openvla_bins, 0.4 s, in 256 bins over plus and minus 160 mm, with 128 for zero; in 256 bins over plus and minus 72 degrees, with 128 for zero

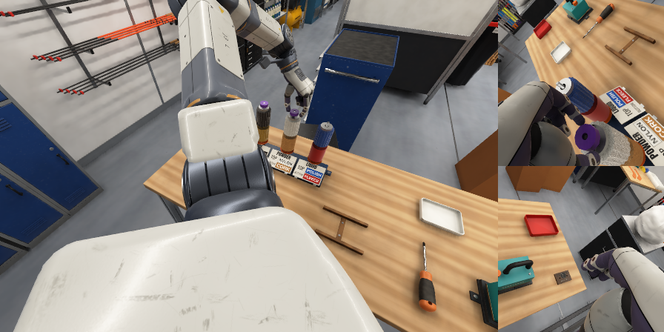R 576 202 81, 0 65 76, 98 -15 13, 96, tips 15 -12 123, 21 106 124, 4 106 125, -13 107 122, -28 104 102. L 165 -196 705, 0 65 76, -78 -47 41, 22, tips 15 -21 125, 15 -72 125, 7 -43 74, -10 -40 66, -21 -39 59. Base. Head 79 49. Camera 648, 0 -65 -76

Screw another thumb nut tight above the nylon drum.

128 128 128 128 128 128 255 128 128 128 128 128 128 128 128 128 128 128 128 128 128 128 128 128 129 128 75 66 59 128 128 128 128 128 128 128 128 128 128 128 128 128 128 128 128 128 128 128 128
